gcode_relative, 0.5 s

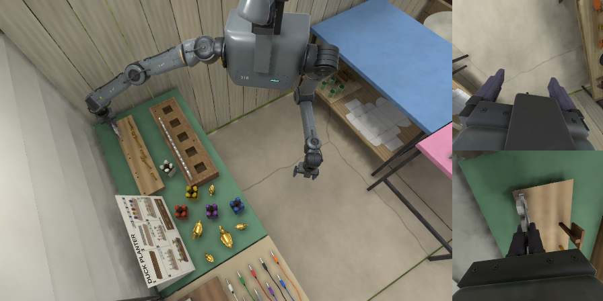R 211 -844 880, 0 0 -100, -65 76 0, 11. L 300 300 762, 0 0 -100, 0 -100 0, 94. Base. Camera 891 49 2117, -44 -14 -89, -19 98 -6

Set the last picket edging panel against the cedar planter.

T1 G91 G1 X-0.3 Y1.1 Z39.7 A-0.2 B-0.4 C0.1 S0.0
